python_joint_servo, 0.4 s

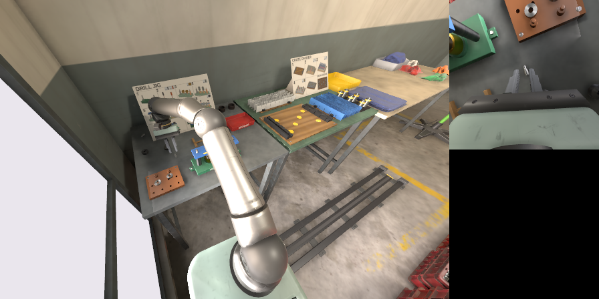R joints 0 57 34 57 -19 97 -142, 601 166 45, -42 -4 -91, 15 98 -12, 20. Torso joints 407. Base. Head -22 46. Camera 7 120 600, 64 -26 -72, -37 -93 0
arm.servo_j([0.002, 0.993, 0.586, 0.991, -0.335, 1.687, -2.474])
arm.gripper.move(0.020)
torso.move(0.407)
base.move(0.000, 0.000, 0.000)
head.move(-0.381, 0.803)

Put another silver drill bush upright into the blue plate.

arm.servo_j([-0.009, 1.078, 0.635, 0.867, -0.370, 1.816, -2.747])
head.move(-0.379, 0.803)
